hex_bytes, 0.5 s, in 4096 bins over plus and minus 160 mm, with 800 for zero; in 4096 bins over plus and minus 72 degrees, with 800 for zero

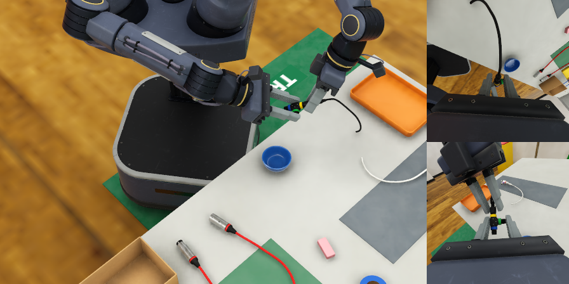R 131 1163 978, 88 47 1, -5 11 -99, 35. L 171 1154 985, -41 90 -16, -21 -26 -94, 25. Camera 1284, -3 79 61, 100 4 0

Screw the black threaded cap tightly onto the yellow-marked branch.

7FD807800800800800D417FD7FA7FFB0C8054F6C5E
